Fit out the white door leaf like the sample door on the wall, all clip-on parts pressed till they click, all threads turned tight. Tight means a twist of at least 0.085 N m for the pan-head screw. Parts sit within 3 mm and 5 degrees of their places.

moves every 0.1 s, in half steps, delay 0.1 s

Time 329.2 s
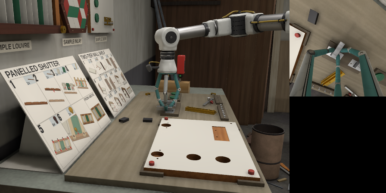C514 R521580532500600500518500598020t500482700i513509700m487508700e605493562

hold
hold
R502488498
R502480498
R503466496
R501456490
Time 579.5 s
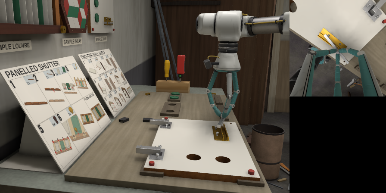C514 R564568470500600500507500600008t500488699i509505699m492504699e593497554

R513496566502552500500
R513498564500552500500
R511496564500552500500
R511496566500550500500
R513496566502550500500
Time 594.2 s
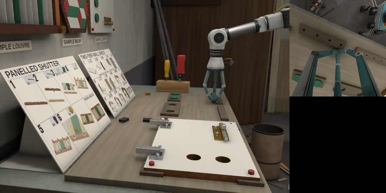C514 R582581573500600500469500405000t500495699i505503700m495503700e668484574

Rm510494496
Rt500508497i489493495m511493495
Rt500507498i490494496m510494496
R501498496
R497498492
R496498487
R492498483
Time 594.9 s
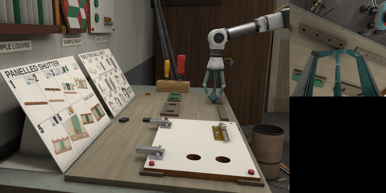C514 R582581573500600500469500405000t500495699i504503700m495503700e668484574

R491500479
R489500476
R489500476
R489500476
R489500478t500504499i493496498m506496498
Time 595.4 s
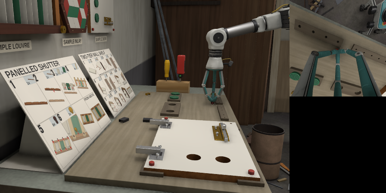C514 R580581569500600500469500405000t500495699i504503700m495503700e666484574

R491500479
R494500483i493496497
Rt500508497i490494495m510494495
R501492494
R501482496m510494496
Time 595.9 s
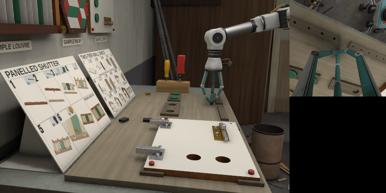C514 R578581566500600500469500405000t500494699i504503700m495503700e664484575

R501480496t500504499i494497498m506497498
R502484498
Ri494497497
hold
hold
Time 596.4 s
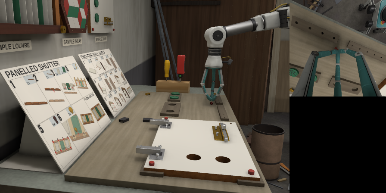C514 R578579565500600500469500405000t500494700i505503700m495503700e664484574

hold
hold
R498498498
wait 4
R499496504t500502499i496498498m504498498
R499496510t500494499i504502499m497502499
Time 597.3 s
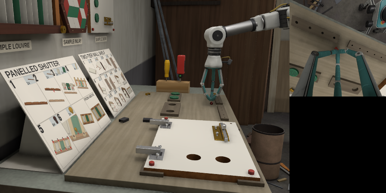C514 R577579565500600500469500405000t500495699i505503700m495503700e664484575

Rt500487500i511506500m489506500
R501496504t500486500i513508500m488507500
Ri509506501
Rt500497500i504502500
hold
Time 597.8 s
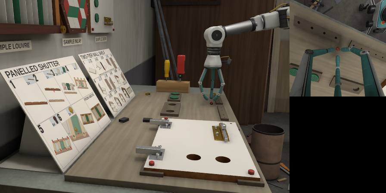C514 R577578567500600500469500405028t500479699i518511700m483510699e664484575

Ri500499500
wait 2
R502500498
R504504503e502508500
R505508505500498500500e502508500
R505510505e502506500
R505508505e498504502
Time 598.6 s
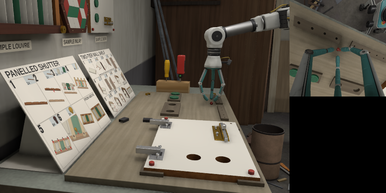C514 R577579568500600500470500405028t500479699i518510700m482510699e664484574

R505510505e498506502
R505508505
R508510503
R504510501
R502510500
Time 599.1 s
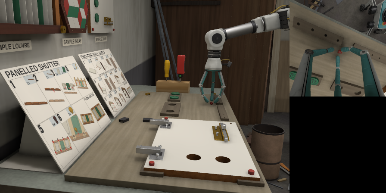C514 R579582569500600500470500405028t500479699i518510700m482510699e665485575

R500512498
R500512498500498500500
R502512498
R502508498
R502496498
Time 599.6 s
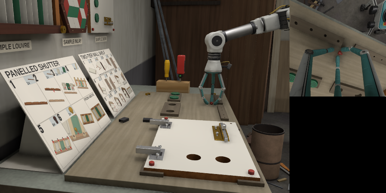C514 R578584569500600500471500404028t500479699i518510699m482510699e664485575

hold
Ri501501500
hold
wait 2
R500498498t500504500i497498500m503498500
Ri496498500m504498500
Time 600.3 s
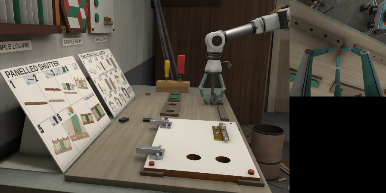C514 R579584569500600500471500404028t500479699i518511699m482510699e664485575

R500500498t500504500i496498500m504498500
Rt500504500i496498500m504498500
Rt500504500i496498500m504498500
Rt500504500i496498500m504498500
Rt500504500i496498500m504498500
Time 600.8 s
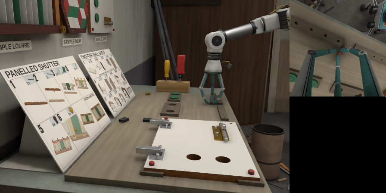C514 R578584569500600500471500404015t500487699i513507699m487507699e664485575

Rt500504500i501500500m499500500
Rt500504500m499501500
Rt500504501
Rt500504500
Rt500505500
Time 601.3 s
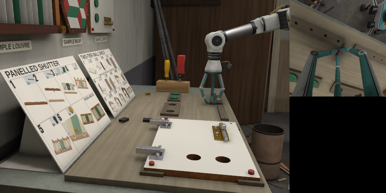C514 R578584569500600500471500404012t500493700i513507699m487507699e664485575

Rt500504498i495497498m506497498
Ri493497498m507496498
Rt500502499
Rm505497499
Ri495498499
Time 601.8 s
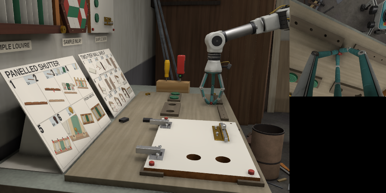C514 R578584569500600500471500404007t500497698i512506699m489506699e664485575

hold
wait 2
R500496498
R500494498
R500490498
R501486496
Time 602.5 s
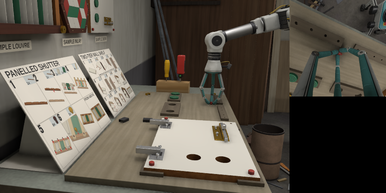C514 R578584569500600500471500404007t500497699i512506699m488506699e664485575

R503482496
R503478496i495497498
R502472498
R500468498
R500476498
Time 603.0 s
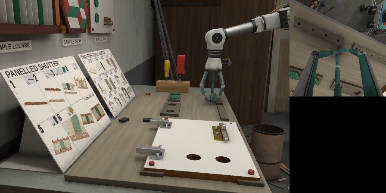C514 R578581569500600500471500404007t500497699i512505699m488506699e665484574

hold
hold
hold
hold
Re494486499
Re488470498
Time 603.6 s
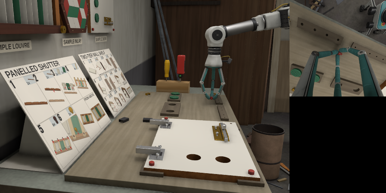C514 R578578569500600500471500404007t500497699i512505699m488506699e665483574

Re484458498
Re480450495
Re479446493
Re475450493
Re477448491
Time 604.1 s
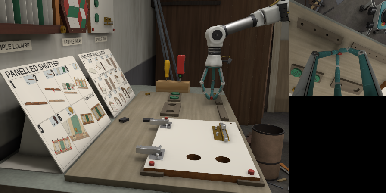C514 R578578569500600500471500404007t500497699i512505699m488506699e663474573

Re475452491
Re473450488
Re473454488
Re471456488
Re470456486
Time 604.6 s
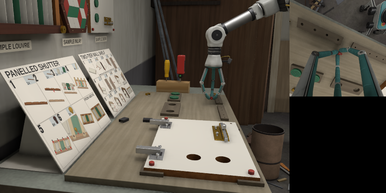C514 R578578569500600500471500404007t500497699i512505699m488506699e658463571

Re468458485
Re466456483
Re466458481
Re464460481
R504496499e468464482
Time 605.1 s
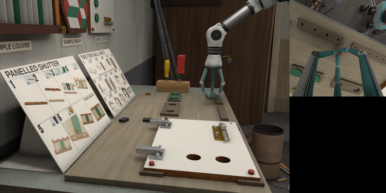C514 R578578569500600500471500404007t500497699i512505699m488506699e651452567

R516492502500498502500e488472486
R532488504500496502500e512480489
R546486506500494502500e531486494
R551482509500494500500e537488495
R546484506500494500500i495498499m505497498e535492497
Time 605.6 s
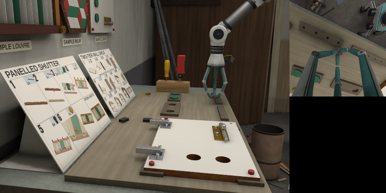C514 R581577570500600500472500404007t500497699i512505699m488506699e650444563

R536488505502496498500e523496497
R522494501510498497500
R510498497521498493500
R503498494529500492500
R497500492534500490500
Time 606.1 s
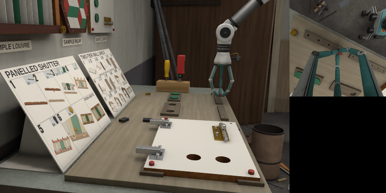C514 R589575572501600505476505403006t500497699i512505699m488505699e653440560

R499500492533500492500
R499502492531500492500
R499502492531500492500
R499502492531500492500
R499502492533500492500
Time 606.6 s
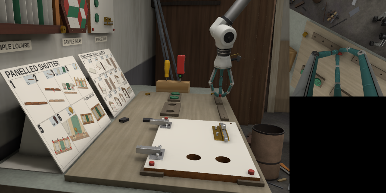C514 R589575572507596528477529407006t500497699i512505699m488505699e636432553

R499504492531500492500
R501504492531500492500
R501506492531500492500
R501506492533500492500
R501506492533500492500
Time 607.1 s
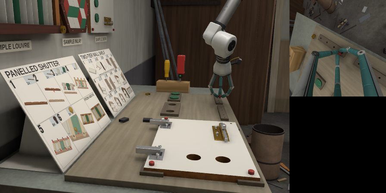C514 R589576572512587548479550416006t500497699i512505699m488505699e618433547

R501506492533500492500
R501506492533500492500
R501508492531500492500
R501508492531500492500
R501508494531500492500
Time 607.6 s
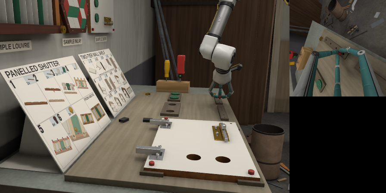C514 R589577572518570569483572432006t500497699i512505699m488505699e601442543

R501508494533500492500
R501508494533500494500e436574483
R501510492531498492500e447582491
R503512492531498492500e473598523
R503510494529500494500e493604539
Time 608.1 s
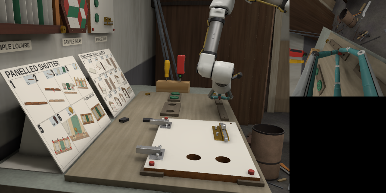C514 R589578572521552583487585449006t500497699i512505699m488505699e586457539

R504506499521500497500e507580539
Rt500502499i495497498
hold
hold
hold
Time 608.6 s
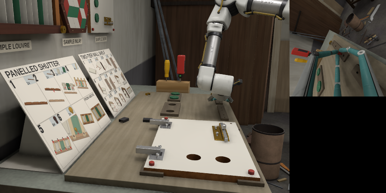C514 R589579572522538590491593464006t500496699i512505699m488505699e585471544

hold
hold
hold
R504498499
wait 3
R503502496
R501506496e499514504
Re499516504
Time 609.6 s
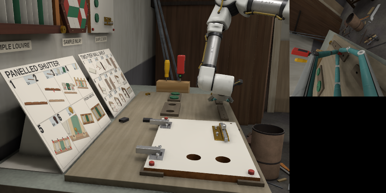C514 R589579572522538590491593463006t500496699i512505699m488505699e585471544

hold
hold
hold
R503500496
R501502494
R501502494e501512504
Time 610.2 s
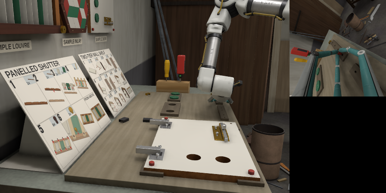C514 R589580572522538590491593463006t500496699i512505699m488505699e585472544

R501502496e503512506
R503502496e503510506
R503502496e503514505
R503502496
R502502498
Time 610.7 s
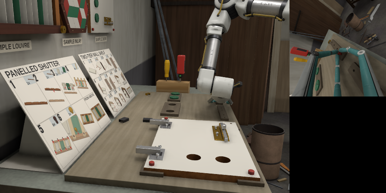C514 R589581571522538590491593464007t500496699i512505699m488505699e585474545

R502500498
hold
R503498496
R501498496
R501498494
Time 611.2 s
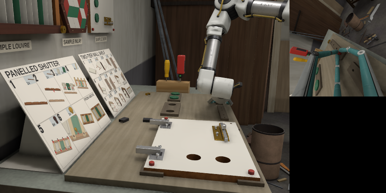C514 R589582571522538590491593463007t500496699i512505699m488505699e585474545

Re503508505
R503498494
R503500494
Rt500501500i494499498
Ri494500498
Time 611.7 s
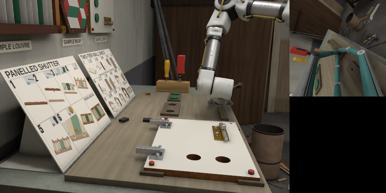C514 R589582570522538590491593463005t500498698i512503699m488504699e585475545

Rm506499498
Ri494501499
hold
hold
Ri497500499m503499499
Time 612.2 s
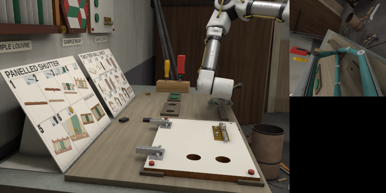C514 R589582570522538590491593463005t500497699i511504699m488504699e585475545

Ri500500499m500499500
R502496498t500499500i501500500m499501500
Rt500498500i501501500m499501500
R502494498t500497500i502502500m498502500
Rt500497500i502502500m497502500
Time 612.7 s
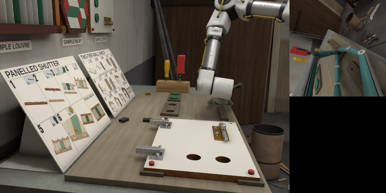C514 R588582570522538590491593463008t500496699i513504699m487505699e585475545

Rt500487500i507505500m493505500
R504496499t500486500i506505500m494505500
R504490499t500489500i503504500
R502484498t500496501i499502501m499503501
R502466498
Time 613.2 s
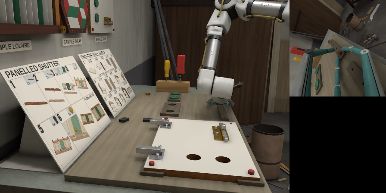C514 R589581570522538590491593463030t500480699i519510699m480511699e586475545

R502448498i499500500m501500500
R502430498m502499500
R504420499502502500500
R504424499
R502434498
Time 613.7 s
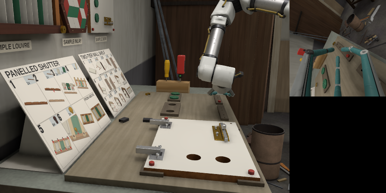C514 R589569570522538590490592463029t500480700i518510699m482511700e591466548

R502456498
hold
hold
hold
hold
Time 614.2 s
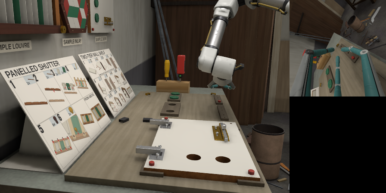C514 R589562570523537590490593464028t500480700i518510699m482511700e595460549

hold
R502496498
R502494500
R500490502498500498500
R499486504e513494510
R497484508498500498500e516492512
R497482510498502498500
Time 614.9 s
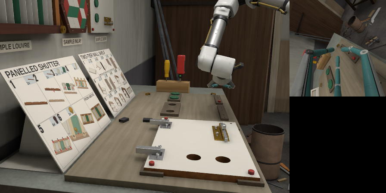C514 R588561571523538590491593463028t500480700i518510699m482511700e596459549

R496478512496502497500
R496474512497502495500
R498470514495502495500e529478510
R498470516495502495500e533480513
R500468518495502495500e536478515
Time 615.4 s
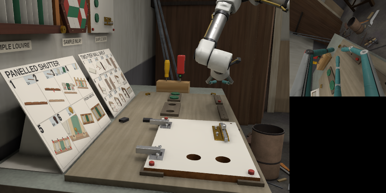C514 R587557573525539588493592461028t500480700i518510699m482511700e600455551

R499468520493502495500e539478513
R501466520493502495500e542476516
R503464521491502495500e546478516
R507464523489502494500e552478517
R509466523487504494500e556480518
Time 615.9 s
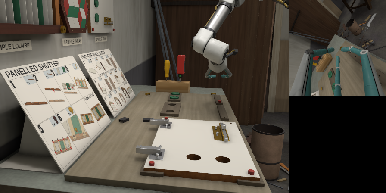C514 R587550578528543586496590456028t500480700i518510699m482511700e609449554

R511468526487504494500e558484520
R513468524485504494500e562488521
R515470524483502494500e565490523
R519474525481502493500e569494524
R521478523478500495500e571498524
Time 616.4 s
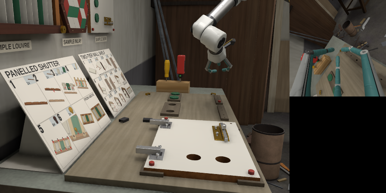C514 R589545583532551579499584446028t500480700i518510699m482511700e622445557

R523482523478500495500e573504524
R523486521476498497500e573510524
R524492519474498496500e573518524
R524498515472498498500e573522524
R525504511472496498500e573530524
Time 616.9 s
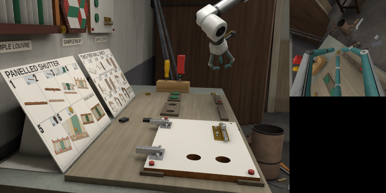C514 R593542587534562571502575434028t500480700i518510699m482511700e639445562

R523508509470494498500e571534524
R521512507470492500500e570540522
R520516505469492502500e568544521
R516520500469490502500e564550521
R515524496469488504500e560552518
